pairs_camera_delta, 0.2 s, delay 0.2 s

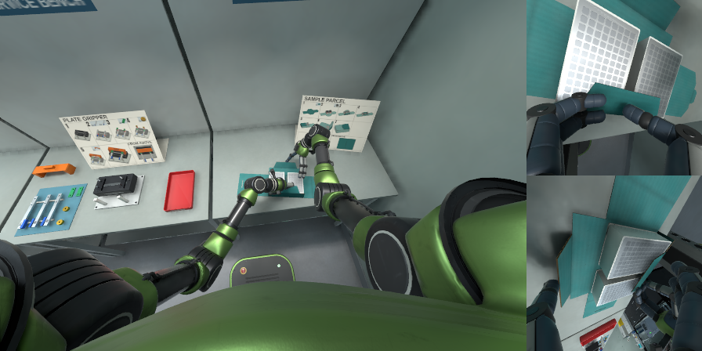R 168 -39 964, -29 85 45, 34 53 -78, 126, tips 0 -85 140, 12 83 142, -12 83 142. L 99 72 920, 30 23 93, 93 -28 -23, 20, tips 0 19 129, 12 -18 131, -12 -18 130. Base. Camera 892, 0 -50 -87

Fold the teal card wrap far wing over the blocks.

R: position x=+3 y=+12 z=-14 rotation rx=-1.2 ry=-4.2 rz=+1.1 thumb thumb_x=+0 thumb_y=+5 thumb_z=+2 index index_x=+0 index_y=+0 index_z=+0 middle middle_x=+0 middle_y=+0 middle_z=+0 | L: position x=+0 y=+4 z=+3 rotation rx=-0.1 ry=+0.0 rz=+0.1 grip=+3 thumb thumb_x=+0 thumb_y=+0 thumb_z=+0 index index_x=+0 index_y=+0 index_z=+1 middle middle_x=+0 middle_y=-7 middle_z=+3 | base forward=+0 left=+0 turn_left=+0.0
